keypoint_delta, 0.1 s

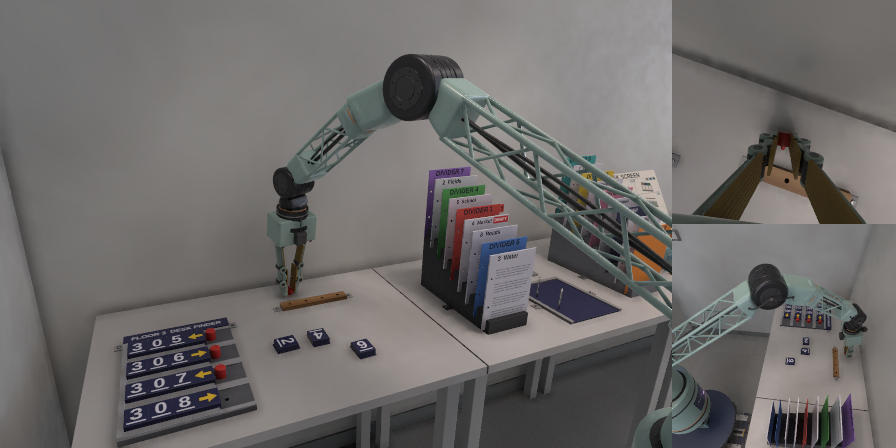R -141 604 1229, -8 99 12, 83 0 56, 22. Base. Camera 639, 0 31 95, 100 0 0

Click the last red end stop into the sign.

R501471499518500512482500488 B500500500
